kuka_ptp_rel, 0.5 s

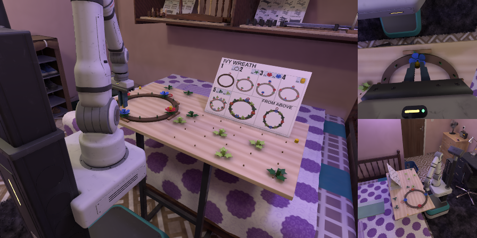R joints -33 3 140 0 37 34, 320 169 93, 0 -1 -100, 0 100 -1, 14. Torso joints 375. Base. Camera -304 -523 506, 75 46 -47, 54 -84 4

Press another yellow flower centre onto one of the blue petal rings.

PTP_REL {A1 -0.06, A2 1.99, A3 0.69, A4 -0.04, A5 -2.67, A6 0.11}
GRIP(6.6)
